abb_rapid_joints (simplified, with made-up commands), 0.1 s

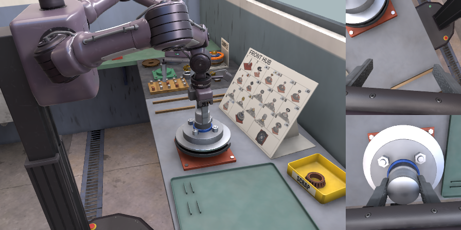R joints 108 28 -119 102 -67 11 -16, 460 -114 151, 1 0 -100, -3 -100 0, 51. L joints 111 44 -118 104 -64 29 30, 432 143 189, -18 -30 -94, -84 54 -1, 110. Torso joints 818. Base. Camera 200 -1010 705, 15 85 -50, 98 -21 -7
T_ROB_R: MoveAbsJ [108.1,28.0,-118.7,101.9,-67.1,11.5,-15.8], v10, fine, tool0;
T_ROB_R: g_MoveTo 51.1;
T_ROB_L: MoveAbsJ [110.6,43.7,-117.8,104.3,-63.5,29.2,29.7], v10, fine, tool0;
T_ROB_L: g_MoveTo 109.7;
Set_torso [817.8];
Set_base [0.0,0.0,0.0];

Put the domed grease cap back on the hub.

T_ROB_R: MoveAbsJ [106.9,27.7,-119.4,101.2,-66.2,11.3,-16.5], v80, fine, tool0;
T_ROB_R: g_MoveTo 40.4;
T_ROB_L: MoveAbsJ [110.7,43.5,-117.8,103.9,-63.7,29.5,29.5], v20, fine, tool0;
Set_torso [816.6];
Set_base [0.2,0.0,0.0];
